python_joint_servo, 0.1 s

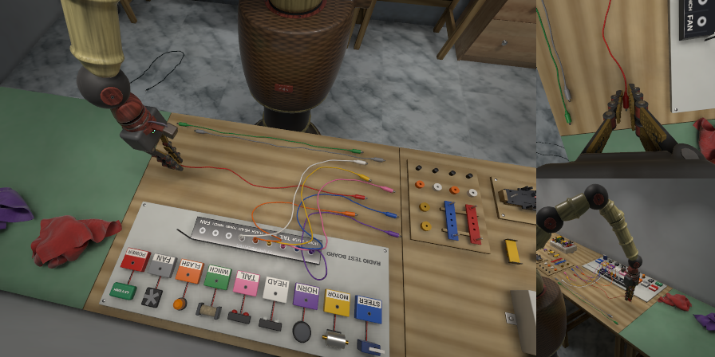R joints 30 42 12 99 13 30 54, 535 -258 70, 1 12 -99, 100 -10 0, 11. Torso joints 285. Base. Camera 817 70 680, -41 -9 -91, -18 98 -1
arm.servo_j([0.529, 0.731, 0.216, 1.732, 0.223, 0.523, 0.945])
arm.gripper.move(0.011)
torso.move(0.285)
base.move(0.000, 0.000, 0.000)

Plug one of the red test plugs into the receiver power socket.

arm.servo_j([0.558, 0.747, 0.207, 1.681, 0.559, 0.700, 0.805])
arm.gripper.move(0.000)
